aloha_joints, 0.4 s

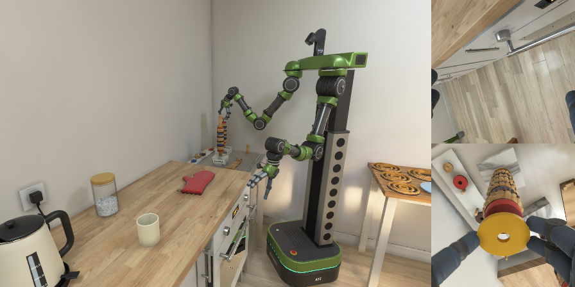R joints 32 29 114 -7 -103 -157, 541 -494 1180, 16 11 -98, -57 82 0, 45, tips 0 -31 145, 12 32 146, -12 31 146. L joints 26 14 99 0 -110 0, 583 464 982, 61 29 -74, -66 -32 -68, 126, tips 0 75 145, 12 -74 147, -12 -74 147. Torso joints 713. Base. Camera 970 1410 1513, -18 -94 -28, -98 19 -1
[0.454, 0.240, 1.723, 0.004, -1.916, -0.003, 1.00, 0.000, 0.075, 0.145, 0.012, -0.074, 0.147, -0.012, -0.074, 0.147, 0.558, 0.512, 1.996, -0.121, -1.790, -2.739, 0.36, 0.000, -0.031, 0.145, 0.012, 0.032, 0.146, -0.012, 0.031, 0.146, 0.713, 0.000, 0.000, 0.000]

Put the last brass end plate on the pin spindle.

[0.455, 0.240, 1.723, 0.004, -1.916, -0.003, 1.00, 0.000, 0.075, 0.145, 0.012, -0.074, 0.147, -0.012, -0.074, 0.147, 0.557, 0.479, 1.980, -0.122, -1.751, -2.735, 0.24, 0.000, -0.023, 0.144, 0.012, 0.024, 0.145, -0.012, 0.025, 0.145, 0.713, 0.000, 0.000, 0.000]
